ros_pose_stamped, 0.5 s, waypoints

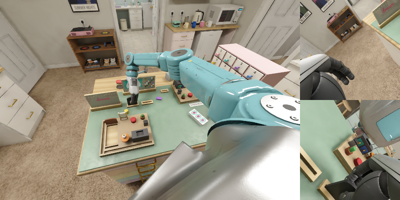R 520 -272 58, 13 22 -97, -87 50 0, 1, tips 15 39 124, 24 55 125, 7 55 125. L 418 299 196, 0 -1 -100, -94 35 -1, 60, tips 15 -9 125, 24 -84 125, 7 -84 125. Base. Head -42 47. Camera 124 -53 532, 51 -46 -73, -67 -74 0
right_pose: {position: {x: 0.5197, y: -0.2719, z: 0.0580}, orientation: {x: -0.495, y: 0.859, z: 0.065, w: 0.112}}
right_gripper: {position: 0.0014}
right_thumb: {thumb_x: 0.0155, thumb_y: 0.0386, thumb_z: 0.1244}
right_index: {index_x: 0.0237, index_y: 0.0552, index_z: 0.1249}
right_middle: {middle_x: 0.0069, middle_y: 0.0547, middle_z: 0.1253}
left_pose: {position: {x: 0.4179, y: 0.2993, z: 0.1960}, orientation: {x: 0.571, y: -0.821, z: 0.005, w: 0.001}}
left_gripper: {position: 0.0596}
left_thumb: {thumb_x: 0.0151, thumb_y: -0.0094, thumb_z: 0.1246}
left_index: {index_x: 0.0242, index_y: -0.0842, index_z: 0.1255}
left_middle: {middle_x: 0.0068, middle_y: -0.0838, middle_z: 0.1250}
base: {forward: 0.0000, left: 0.0000, turn_left: 0.000}
head: {pan: -0.735, tilt: 0.822}

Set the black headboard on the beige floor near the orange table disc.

right_pose: {position: {x: 0.5170, y: -0.2672, z: 0.0999}, orientation: {x: -0.495, y: 0.859, z: 0.065, w: 0.112}}
right_gripper: {position: 0.0000}
right_thumb: {thumb_x: 0.0164, thumb_y: 0.0522, thumb_z: 0.1198}
right_index: {index_x: 0.0228, index_y: 0.0494, index_z: 0.1230}
right_middle: {middle_x: 0.0063, middle_y: 0.0485, middle_z: 0.1220}
left_pose: {position: {x: 0.4173, y: 0.2992, z: 0.1960}, orientation: {x: 0.571, y: -0.821, z: 0.005, w: 0.001}}
left_gripper: {position: 0.0595}
left_thumb: {thumb_x: 0.0151, thumb_y: -0.0100, thumb_z: 0.1245}
left_index: {index_x: 0.0242, index_y: -0.0835, index_z: 0.1255}
left_middle: {middle_x: 0.0068, middle_y: -0.0831, middle_z: 0.1250}
base: {forward: 0.0003, left: 0.0006, turn_left: 0.000}
